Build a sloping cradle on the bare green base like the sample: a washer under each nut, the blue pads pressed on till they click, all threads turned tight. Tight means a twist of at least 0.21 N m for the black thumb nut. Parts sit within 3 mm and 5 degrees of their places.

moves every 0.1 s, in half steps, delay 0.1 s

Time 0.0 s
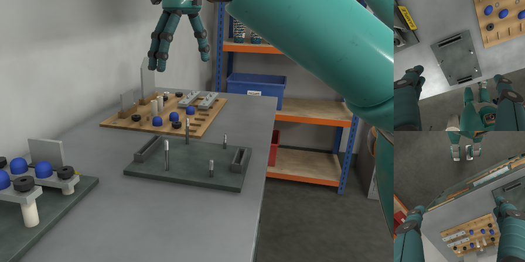C521 R569513457500600500438500421126t500425646i512574647m488574647e622478506 L494520419500600500563500578126t500575645i512426647m488426647e507483349

hold
R500502500 L500502500
Re501496502 Le499496498
Re503490503 Le499488498
Re503484503 L500502500e500484496
R500504500e505482502 Le500480496
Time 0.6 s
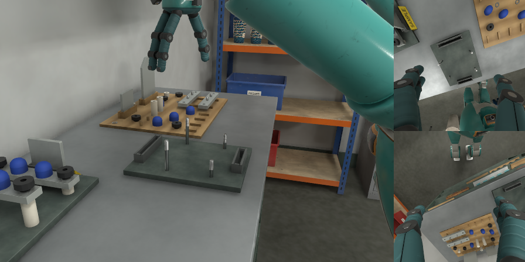C521 R569513457499600500438500421126t500425646i512574647m488574647e622477506 L494520419500600500563500578126t500575645i512426647m488426647e507482349

Re506478504 Le500474496
Re506474504 Le500470496
Re508468503 L500502500e502466495
Re509468501 Le503466497
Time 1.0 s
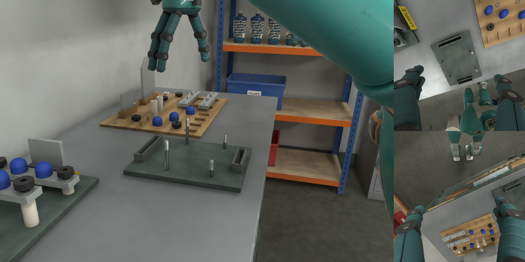C521 R569513457499600500438500421126t500425646i512574647m488574647e624472507 L494520419500600500562500578126t500575645i512426647m488426647e507476348

Re508468499 L500504500e505466496
Re508468499 Le506464498
Re509464496 Le508460499
Re510464494 Le509464501
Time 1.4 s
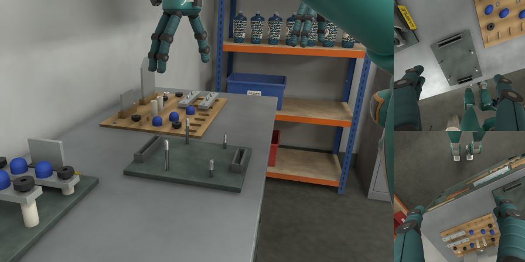C521 R569513457500600500438500421126t500425646i512574647m488574647e625464507 L494521420500600500563500578126t500575645i512426647m488426647e508468347

R500500500e510468492 L500500500e509468501
Re506476493 L499500498e509474501
R500498500e507480495 L499498498e508478499
R500498500e505484496 L502498499e506486500
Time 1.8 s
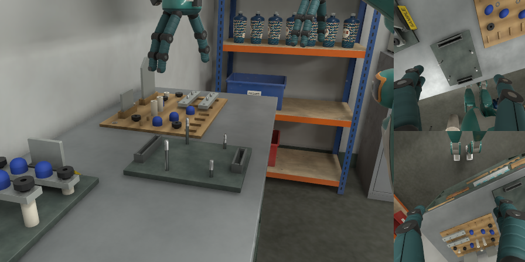C521 R569513457500600500438500421126t500425646i512574647m488574647e627457505 L494521419500600500562500578126t500575645i512426647m488426647e510461347

Re505490496 Le504490499
hold
hold
hold
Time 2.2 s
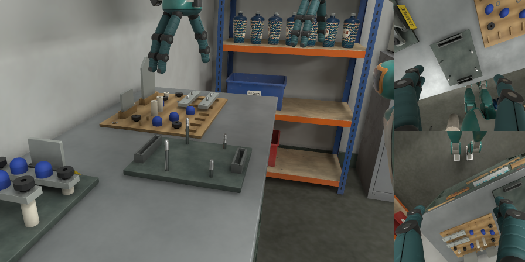C521 R569513457500600500438500421126t500425646i512574647m488574647e628455504 L494521419500600500562500578126t500575645i512426647m488426647e511459347

hold
hold
B500500502
B501498507
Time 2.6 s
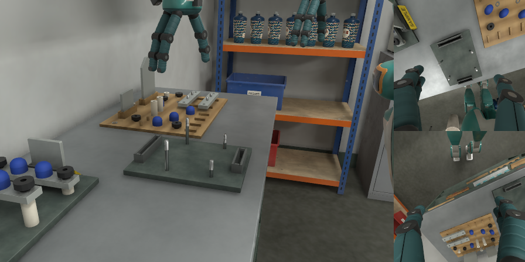C521 R569513457500600500438500421126t500425646i512574647m488574647e628455504 L494520419500600500562500578126t500575645i512426647m488426647e511459347

B501495516
B502493525
B503491534
B504488542
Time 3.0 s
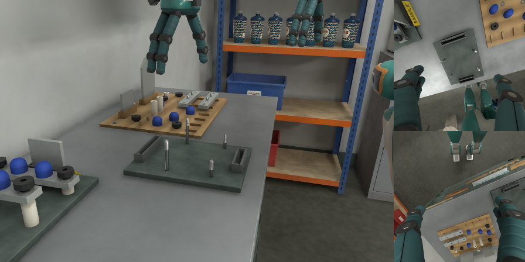C521 R567513456500600500442500419126t500425646i512574647m488574647e624455506 L493520415500600500559500581126t500575645i512426647m488426647e513459343

B505486549
B506485556
B506484561
B507482566
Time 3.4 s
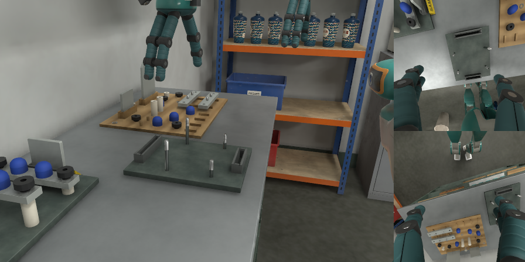C521 R559513452500600500455500411126t500425646i512574647m488574647e608455510 L492520401500600500546500589126t500575645i512426647m488426647e523459333

B508480572
B508479575
R500500502 B508479578
B508479580
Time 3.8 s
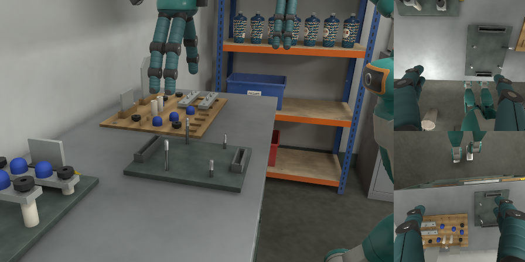C521 R548513445500600500475500403126t500425646i512574647m488574647e584455511 L495520380500600500526500597126t500575645i512426647m488426647e539459320

B508479580
B508479579
B509479578
B508479576
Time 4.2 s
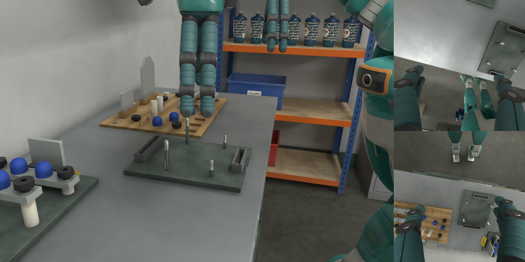C521 R539513433500600500500500400126t500425646i512574647m488574647e557455506 L503520356500600500501500600126t500575645i512426647m488426647e561459310

L498500499 B507480573
B507481569
B507483563
B506485557
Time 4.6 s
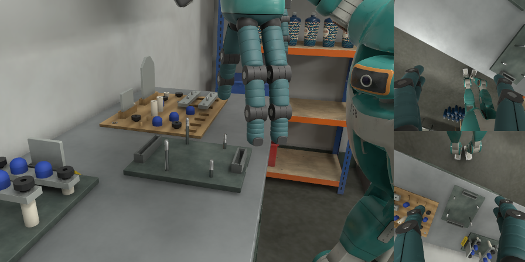C521 R534513421500600500522500402126t500425646i512574647m488574647e534455496 L515520338500600500479500598126t500575645i512426647m488426647e582459306

B505486550
B504488543
B503490536
B502493527
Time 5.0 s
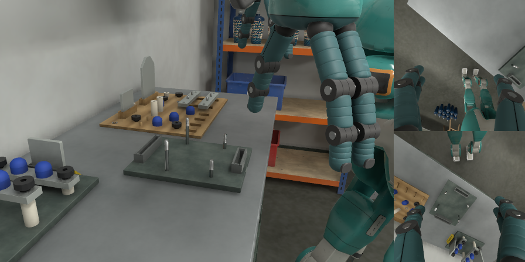C521 R531513412500600500537500407126t500425646i512574647m488574647e520455486 L526520327500600500464500593126t500575645i512426647m488426647e597459306

B502495519
B501497510
hold
hold
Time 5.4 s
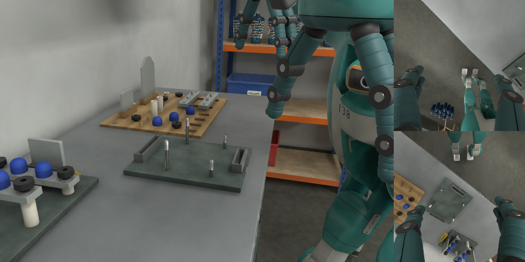C521 R530513408500600500543500410126t500425646i512574647m488574647e515455482 L531520323500600500458500591126t500575645i512426647m488426647e603459306

hold
hold
hold
hold
E493501
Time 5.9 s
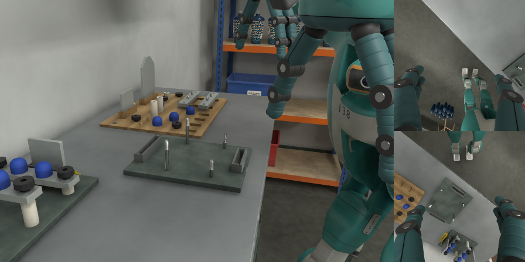C521 R531513408500600499543500410126t500425646i512574647m488574647e515455482 L531520323500600500458500591126t500575645i512426647m488426647e603459307

E472505
E442510
E409516
E381520
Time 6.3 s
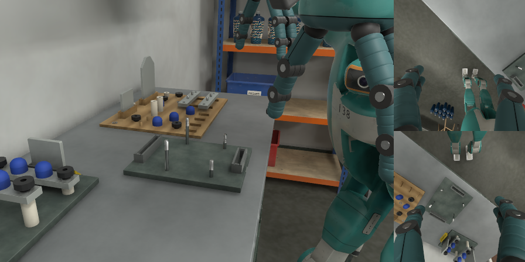C521 R531513408500600499543500410126t500425646i512574647m488574647e515455482 L531520323500600500458500591126t500575645i512426647m488426647e603459307

E361524
E353525
E357524
E374521
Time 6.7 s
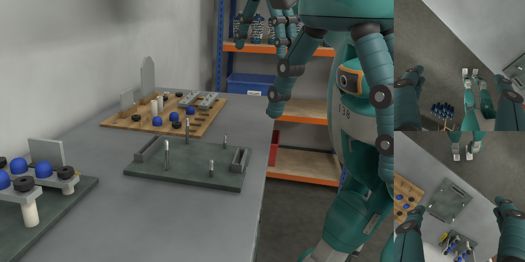C521 R531513408500600499543500410126t500425646i512574647m488574647e515455482 L531520323500600500458500591126t500575645i512426647m488426647e603459307

E401517
E435511
hold
hold
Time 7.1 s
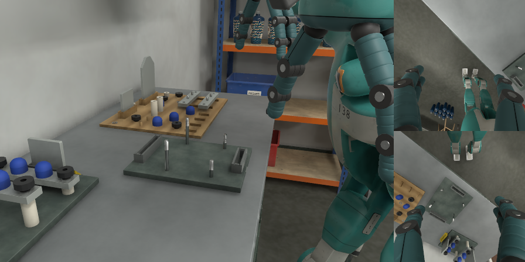C521 R531513408500600499543500410126t500425646i512574647m488574647e515455482 L531520323500600500458500591126t500575645i512426647m488426647e603459307

hold
hold
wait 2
R499502503t500501500i500499500m500499500
R488506517t500509500i500491500m500491500
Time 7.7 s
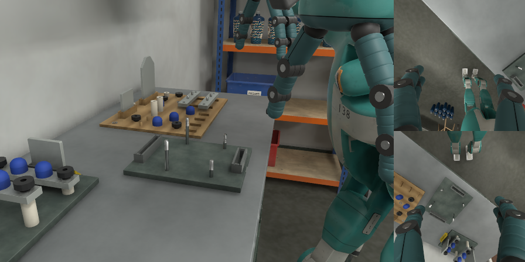C521 R531513408500600499543500410126t500425646i512574647m488574647e515455482 L531520323500600500458500591126t500575645i512426647m488426647e603459307

R474512533t500512500i500488500m500488500
R461518551t500511500i500489500m500489500
R448524566500498500500t500508499i500490499m500490499
R438528582500492500500t500507500i500489500m500489500e507530586
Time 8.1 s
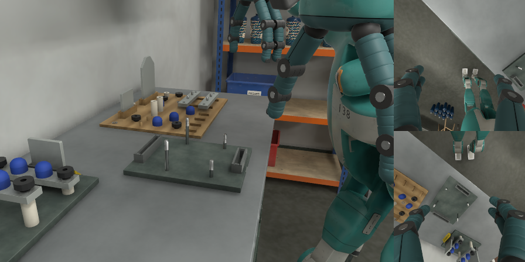C521 R525515415500600499543499410109t500436646i512562647m488562647e514458489 L531520323500600500458500591126t500575645i512426647m488426647e603459307

R430532593500484500500t500506500i500489500m500489500e514534591
R425534597502480499500t500506500i500488500m500488500e520534590
R424534598503480501500t500507500i500489500m500489500
R425534597501480502500t500507500i500489500m500489500
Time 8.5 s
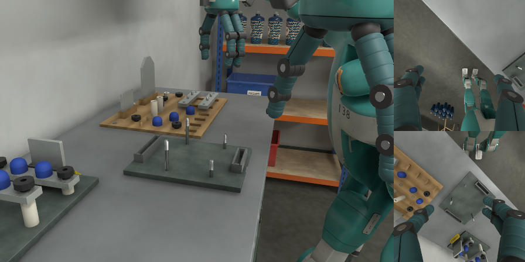C521 R510522434501600499552499415089t500444646i512550647m488550647e517465509 L531520323500600500458500591126t500575645i512426647m488426647e603459307

R426534597500478500500t500508500i500488500m500488500
R425534597500478500500t500509500i500488500m500488500
R425534597501478502500t500509500i500488500m500488500
R424536598501478502500t500509500i500488500m500488500
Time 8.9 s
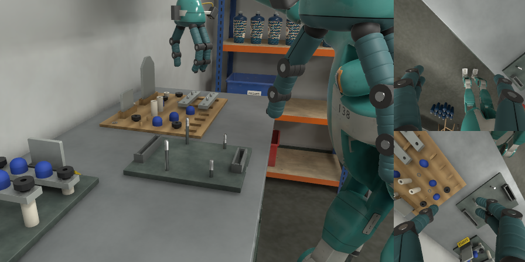C521 R493530456501600499565499424067t500453646i512537647m488537647e523473525 L531520323500600500458500591126t500575645i512426647m488426647e603459307

R425538596501480502500t500509500i500488500m500488500e520512526
R427542592501480502500t500512500i500494500m500494500e513508518
R434548584501480502500t500512500i500495500m500495500
R449554568502488499500t500512500
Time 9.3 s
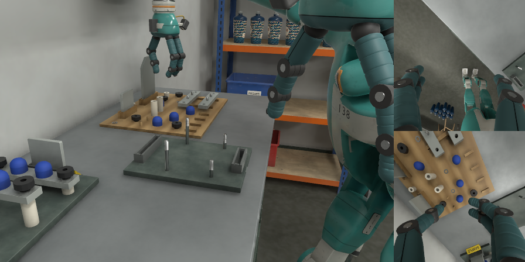C521 R476538477500600499576499435043t500464646i512524647m488524647e528476532 L531520323500600500458500591126t500575645i512426647m488426647e603459307

R464558549502494499500t500504499i500495499m500495499
R478550527t500513496i500489497m500489497
R490538512t500504499i500498499m500498499
R497522504t500511497i500494498m500494498
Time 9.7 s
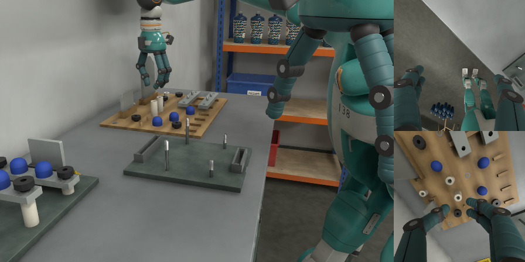C521 R468550488501600500580499440027t500475645i512519646m488519646e527479532 L531520323500600500458500591126t500575645i512426647m488426647e603459307

Rt500498502i500506502m500506502
hold
hold
R500512500
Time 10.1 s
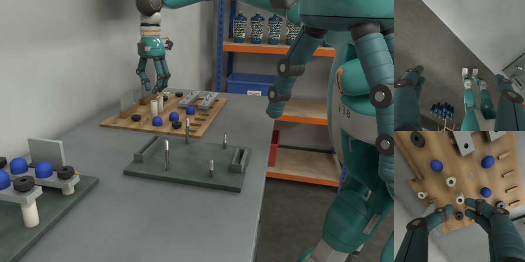C521 R467553489500600500580500440023t500479645i512519646m488519646e527480532 L531520323500600500458500591126t500575645i512426647m488426647e603459307

R499528503499500503500i500501500m500501500
R501540502
R500542500
R500538500
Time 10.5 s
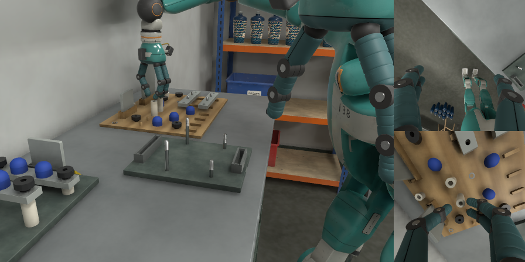C521 R467559489499600500580500440027t500477646i512521647m488521647e527481532 L531520323500600500458500591126t500575645i512426647m488426647e603459307

R498526501
R499514503
R500504500
hold
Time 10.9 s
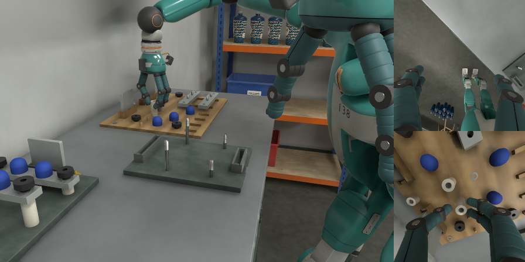C521 R467565489499600500580500440027t500477646i512521647m488521647e525483531 L531520323500600500458500591126t500575645i512426647m488426647e603459307

hold
Rt500505500i500495500m500495500
Ri500494500m500494500
Rt500505500
Rt500505500i500494500m500494500
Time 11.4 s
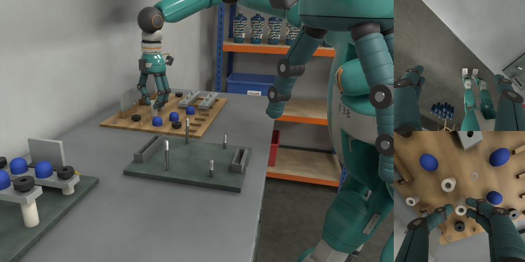C521 R467565489499600500580500440021t500480646i512518647m488518647e525483531 L531520323500600500458500591126t500575645i512426647m488426647e603459307

Rt500502499i500498499m500498499
Rt500507498i500495498m500495498
R500496500t500502499i500498499m500498499
R500480500t500506498i500495499m500495499
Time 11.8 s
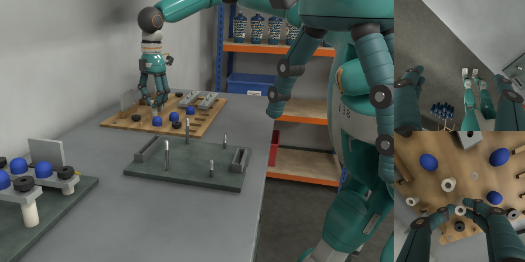C521 R467565489499600500580500440012t500485645i512514646m488514646e525483531 L531520323500600500458500591126t500575645i512426647m488426647e603459307

R501462497t500510496i500491497m500491497
R503444487500498500500t500512495i500490496m500490496
R507434470500494500500
R511438437500488500500i500491497m500491497e487482478
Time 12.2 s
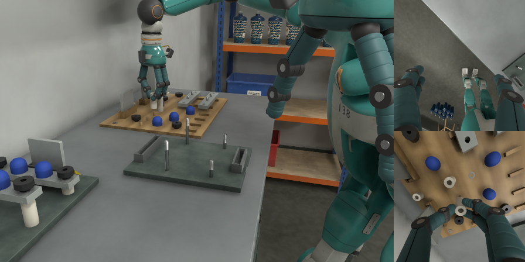C521 R467557488499600500580500440009t500486645i512512646m488512646e527481532 L531520323500600500458500591126t500575645i512426647m488426647e603459307

R517450409501486497500e471482461
R521466394501486497500e463490453
R523480388500486500500e460494446
R521486385500486500500e456494435
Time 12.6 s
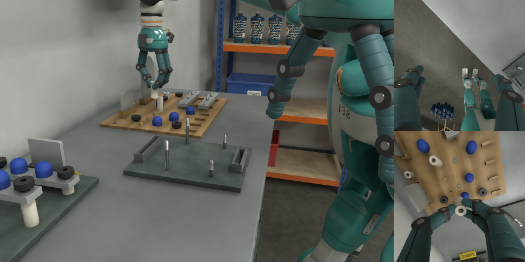C521 R471546470500600500586500448008t500486644i512512646m488512646e522478525 L531520323500600500458500591126t500575645i512426647m488426647e603459307

R522490382500486500500t500510496i500492497m500492497e457494427
R522494382500486500500t500509496e459498422
R522490382500486500500i500493497m500493497e463498416
R523492384499486498500e468498413
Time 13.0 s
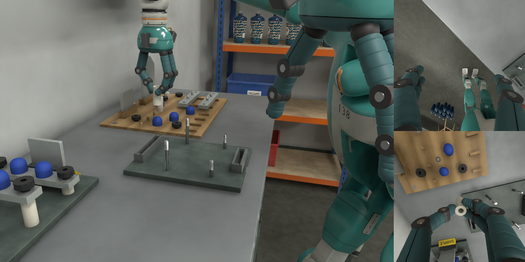C521 R476543444500600500591501458009t500486644i512512646m488512646e512477509 L531520323500600500458500591126t500575645i512426647m488426647e603459307

R523494384497486499500t500509497e474494408
R520492387498486501500e480496405
R519492395500486500500
R519496408500488500500
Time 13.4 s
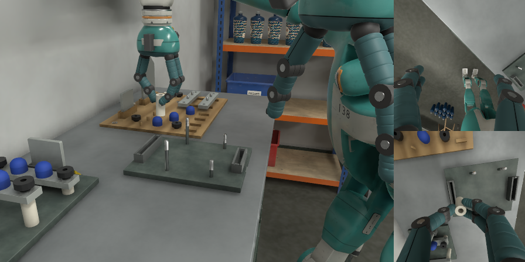C521 R481541418500600500595500468009t500486645i512512646m488512646e506476489 L531520323500600500458500591126t500575645i512426647m488426647e603459307

R515498426498492501500
R511502445
R508506462t500508497m500494498
R504504480500500500500i500494498
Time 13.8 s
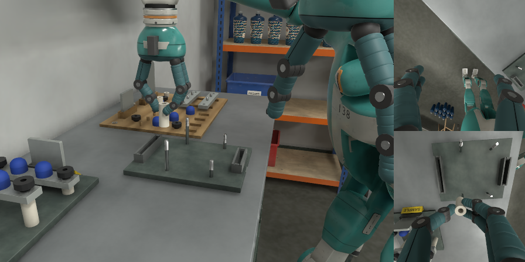C521 R485541401500600500597500474009t500486645i512512646m488512646e505478474 L531520323500600500458500591126t500575645i512426647m488426647e603459307

hold
hold
Rt500507497
Ri500494498m500494498
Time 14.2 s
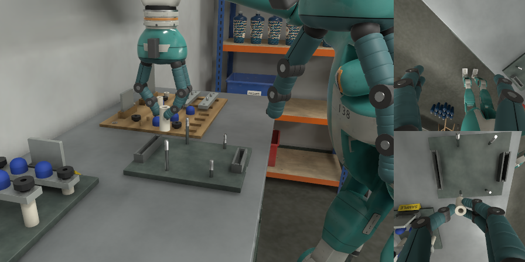C521 R485541399500600500597500474009t500486645i512512646m488512646e505478471 L531520323500600500458500591126t500575645i512426647m488426647e603459307

R500506500
R500510500
R502512499
R502512499
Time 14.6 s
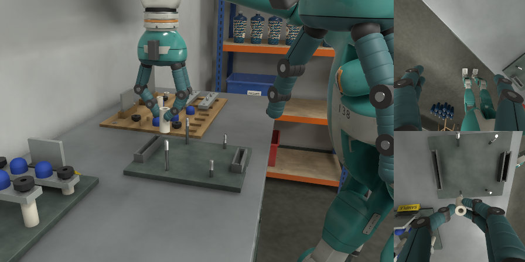C521 R485543399500600500597500474009t500486645i512512646m488512646e505479471 L531520323500600500458500591126t500575645i512426647m488426647e603459307

R502512499499500498500e500500500
R500510500
R500508500
R500510500
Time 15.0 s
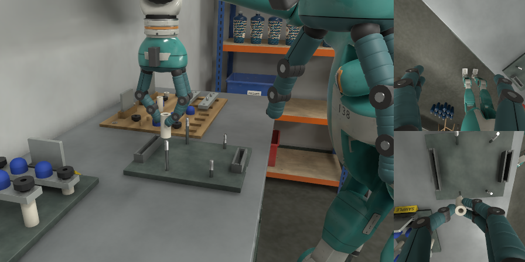C521 R486545399501600500597499474009t500486645i512512646m488512646e505479471 L531520323500600500458500591126t500575645i512426647m488426647e603459307

R500512500
R500512500
R500510500
R500510500
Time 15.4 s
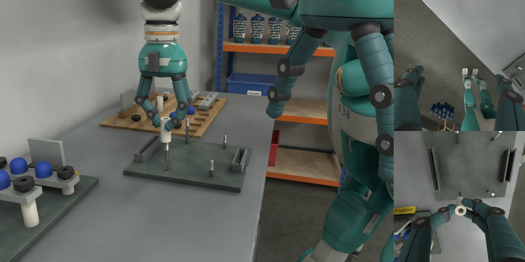C521 R486547399501600500597499474009t500486645i512512646m488512646e504480471 L531520323500600500458500591126t500575645i512426647m488426647e603459307

R500512500
R500508500
hold
R500500500
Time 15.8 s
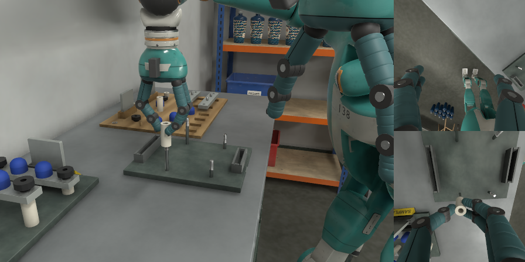C521 R486550399501600500597499474009t500486645i512512646m488512646e504482471 L531520323500600500458500591126t500575645i512426647m488426647e603459307

hold
hold
R500508500
R500522500
